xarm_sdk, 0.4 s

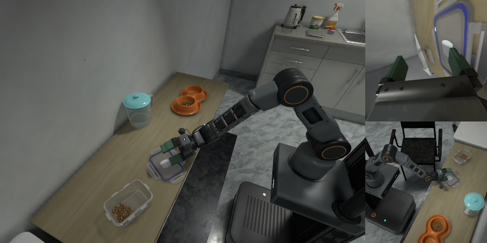R 624 250 62, 68 65 -34, -23 -24 -94, 93. Camera 398 670 675, 28 -69 -67, -92 -39 3
arm.set_servo_cartesian([623.8, 250.3, 61.8, -109.7, -0.7, -46.0])
arm.set_gripper_position(844)

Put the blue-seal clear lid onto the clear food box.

arm.set_servo_cartesian([578.9, 250.6, 58.7, -110.2, -0.5, -31.9])
arm.set_gripper_position(850)
